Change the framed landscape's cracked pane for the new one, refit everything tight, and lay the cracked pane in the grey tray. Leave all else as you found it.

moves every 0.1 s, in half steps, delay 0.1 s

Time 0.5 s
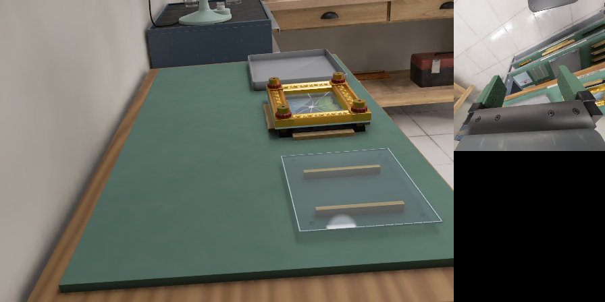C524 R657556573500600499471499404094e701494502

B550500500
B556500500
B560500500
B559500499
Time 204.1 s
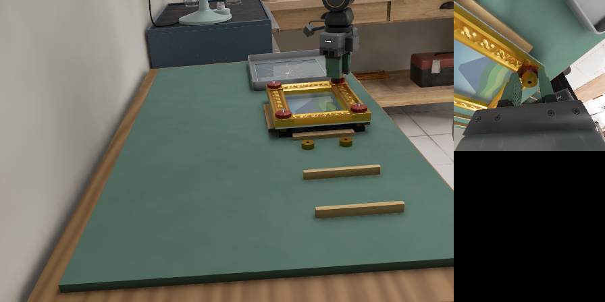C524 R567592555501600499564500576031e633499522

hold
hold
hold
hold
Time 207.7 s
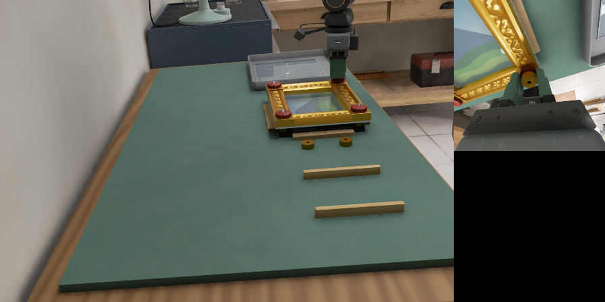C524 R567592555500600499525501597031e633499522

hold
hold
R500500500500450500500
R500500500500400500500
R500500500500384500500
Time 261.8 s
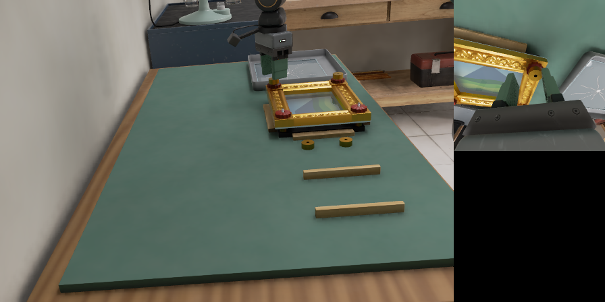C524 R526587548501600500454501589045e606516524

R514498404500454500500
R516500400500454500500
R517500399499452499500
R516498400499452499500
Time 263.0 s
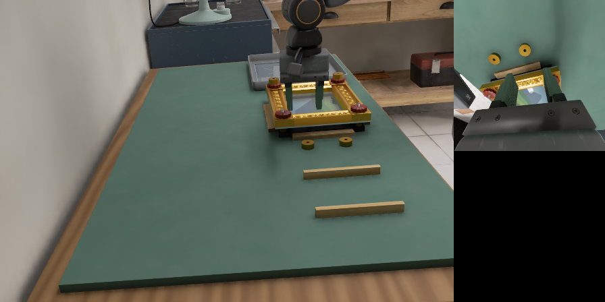C524 R536589486501600500400501505047e614508500

R502556487500494500500
R500546497
R500524500
R501510501
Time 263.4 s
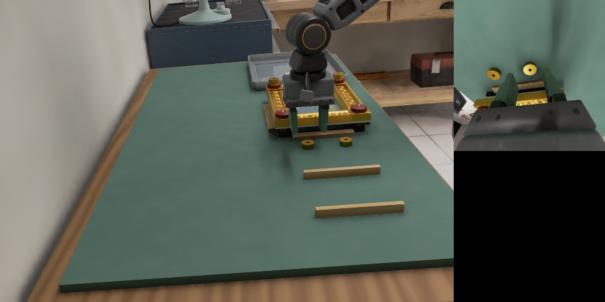C524 R537599483501600500400501500047e611511498

hold
hold
hold
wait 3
R500508500
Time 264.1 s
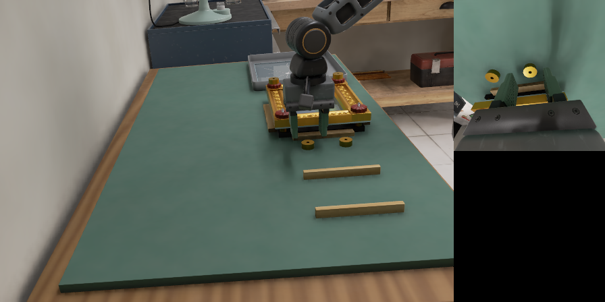C524 R537600483501600500400501500047e611511498

R497518500500498500486
R497526500
R499526501
R500522500
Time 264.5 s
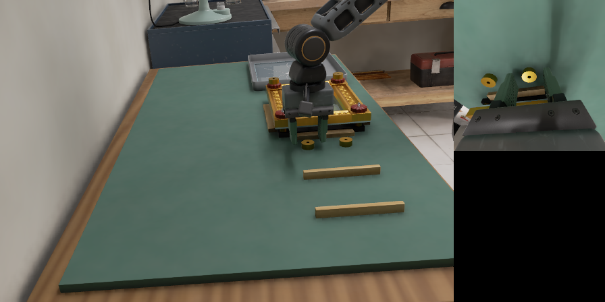C524 R537605483501600500400501499040e609512498

R500514500
R500506500
hold
R500500500500500500466
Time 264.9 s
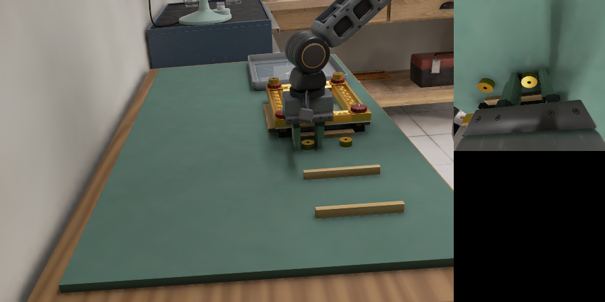C524 R537607483501600500400501499033e608513498

hold
hold
hold
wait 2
R500486500
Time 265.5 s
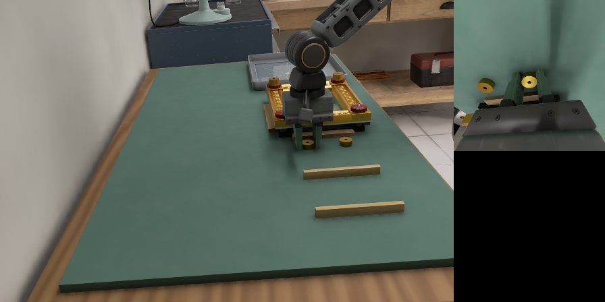C524 R537607483501600500400501500026e608513498

R500468500
R500442500
R500424500499496501500
R500428503499482499500
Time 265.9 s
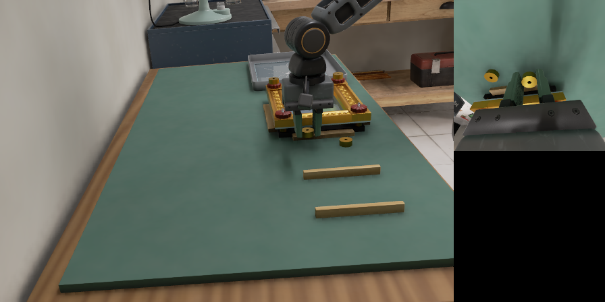C524 R537595483500600500400500498026e612509499

R497442505499462499500
R492466509500436500500
R492484512501416501500
R492494515500404500500
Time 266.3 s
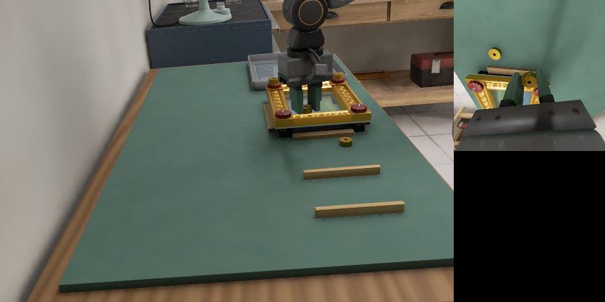C524 R535587485500600500416500446026e614508500

R492496515500400500500
R492498515500400500500
R492498512501400501500
R492496512501400501500
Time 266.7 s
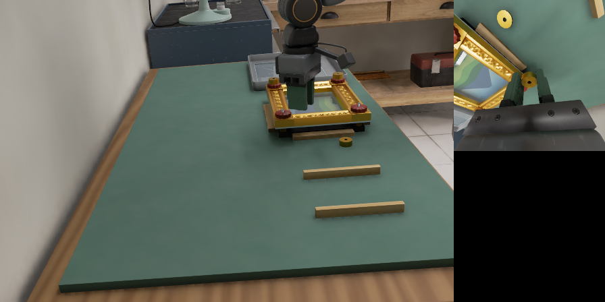C524 R534586487501600499468500405026e613509501

R492496515500400500500
R492496515500400500500
R492496515500398500500
R492496515501398501500
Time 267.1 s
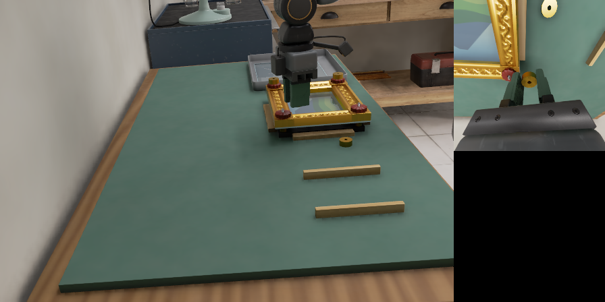C524 R532585491501600499542499409026e612509502

R491498514501398501500
R491496514500398500500
R492496515501400499500
R492498515501398501500
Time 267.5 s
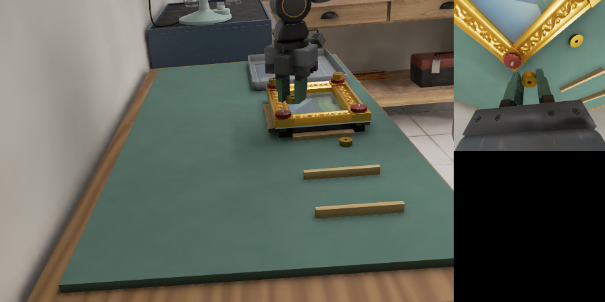C524 R530585494501600500594499465026e611510503

R492498512500400500500
R492496512500398500500
R492496515500398500500
R492496515500400500500
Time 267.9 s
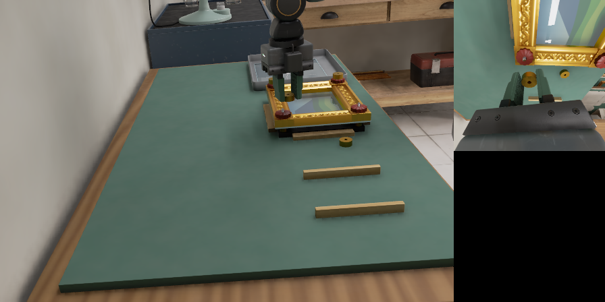C524 R528584497501600500591499541026e609511504

R491496514501400501500
R492498512501400501500
R494498514500406500500
R494500511500426500500
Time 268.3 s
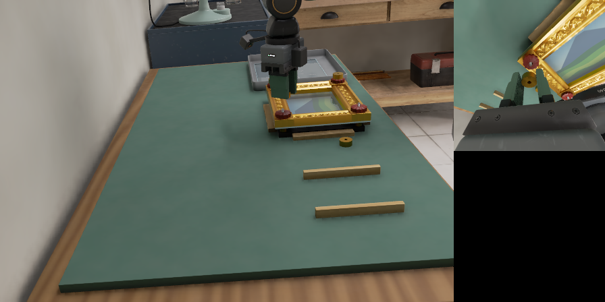C524 R526584500501600500540500592026e608512505

R495504507500450500500
R500506503500474500500
hold
R500502500500498500500
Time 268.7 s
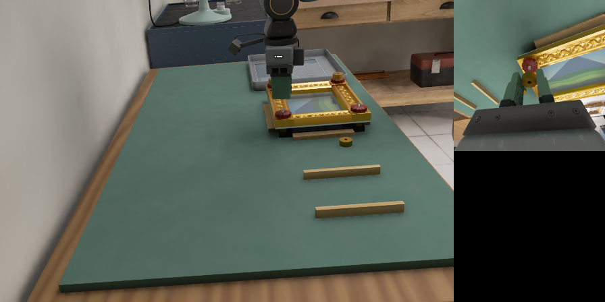C524 R526585501501600500518500598026e608512506

hold
hold
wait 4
R500508500
R500516500
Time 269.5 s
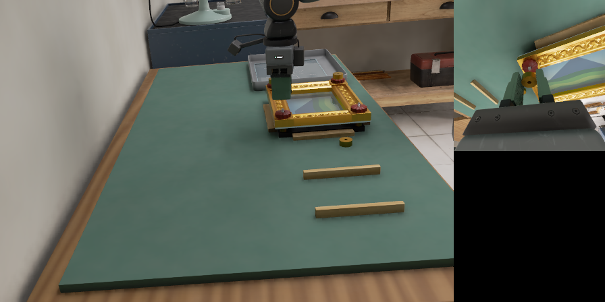C524 R526585501501600500517500599026e607513506

R500522500
R500524500
R500522500
R500514500
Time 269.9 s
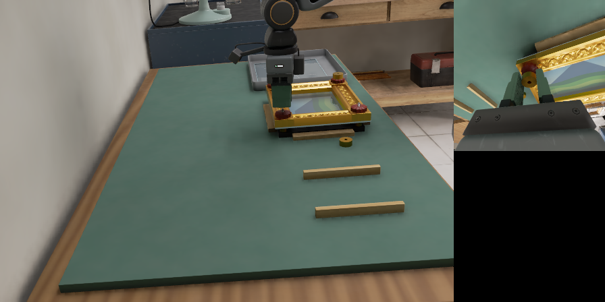C524 R526590501501600500517500599026e606514506

R501508501
R501506501
hold
hold
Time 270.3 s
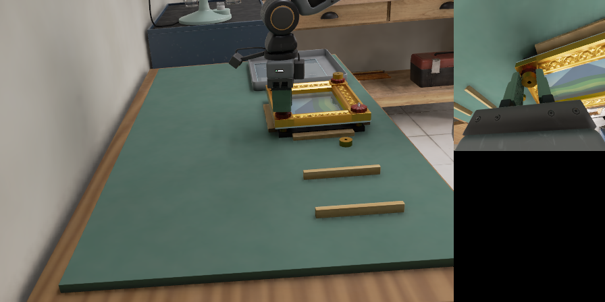C524 R526592501501600500517500599026e606514506

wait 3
R500500500500550500500
R500500500500600500500
R500500500500616500500
R500500500500616500500
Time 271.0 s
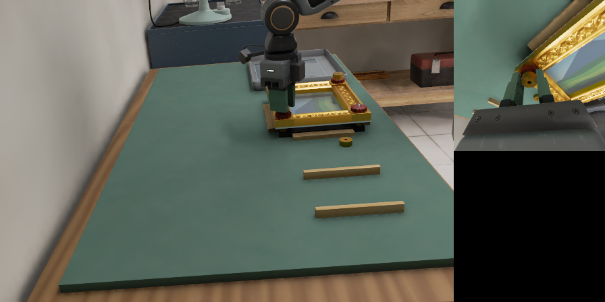C524 R526592501501600500569499572026e606514506

R500500500499618501500
R500500500499616501500
R500500500500618500500
R500500500500616500500
